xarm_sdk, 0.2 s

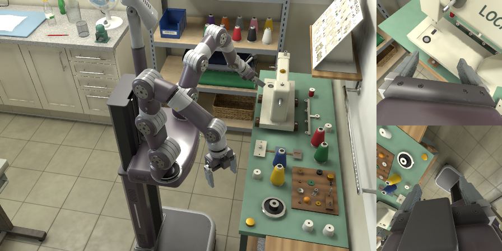R 298 -245 332, 13 -3 -99, -70 -71 -7, 94. L 385 623 169, 62 35 -70, 49 -87 0, 93. Base. Camera 407 -1156 1418, -18 72 -67, 98 20 -4
right.set_servo_cartesian([298.2, -245.2, 332.0, -176.0, -6.8, -44.8])
right.set_gripper_position(850)
left.set_servo_cartesian([384.7, 622.9, 169.5, -179.6, -45.4, 29.1])
left.set_gripper_position(838)
base.move(0.0, 0.0, 0.0)

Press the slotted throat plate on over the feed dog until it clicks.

right.set_servo_cartesian([298.0, -247.7, 331.5, -176.0, -6.8, -44.8])
left.set_servo_cartesian([384.5, 621.5, 170.9, -179.5, -45.5, 29.1])
base.move(-8.2, -48.7, -0.1)
